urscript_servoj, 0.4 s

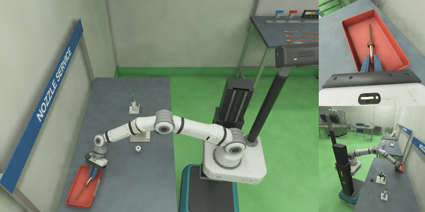R joints 83 63 59 50 50 85, 279 -750 22, 61 -21 -76, -33 -94 0, 11. Torso joints 440. Base. Camera 848 -293 1244, -69 -9 -72, -14 99 0
servoj([1.4525, 1.0993, 1.0335, 0.8640, 0.8655, 1.4892])
rq_move(229)
set_torso([0.440])
set_base([0.000, 0.000, 0.0000])

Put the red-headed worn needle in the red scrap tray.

servoj([1.4501, 1.1010, 1.0259, 0.8440, 0.8695, 1.5090])
rq_move(204)
set_base([0.000, 0.000, -0.0001])
